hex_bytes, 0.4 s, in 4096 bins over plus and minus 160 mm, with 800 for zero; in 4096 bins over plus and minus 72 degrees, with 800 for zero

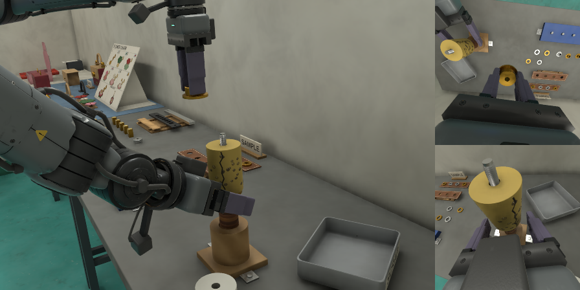R -11 296 592, 59 51 63, 73 0 -68, 80. L -55 136 736, 0 100 0, -40 0 92, 34. Base. Camera 417, -2 33 95, 100 7 0

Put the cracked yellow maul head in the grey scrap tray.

8DC8036DC8186407F22547BFA567F88088006B5BD7800800800
